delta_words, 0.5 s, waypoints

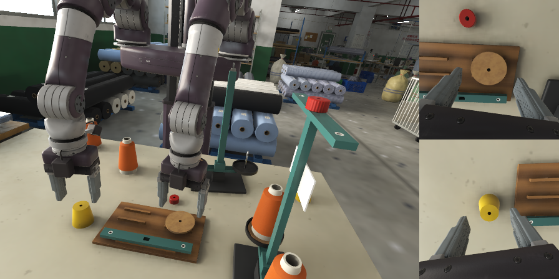R -270 376 439, 1 100 1, 100 -1 3, 68. L -28 386 444, 0 100 0, 96 0 -27, 87. Base. Camera 460, 4 42 91, 99 -10 0

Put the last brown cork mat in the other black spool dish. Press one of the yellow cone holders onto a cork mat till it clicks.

R down 54 tipnear 1 L left 1 down 46 near 1 B500500500
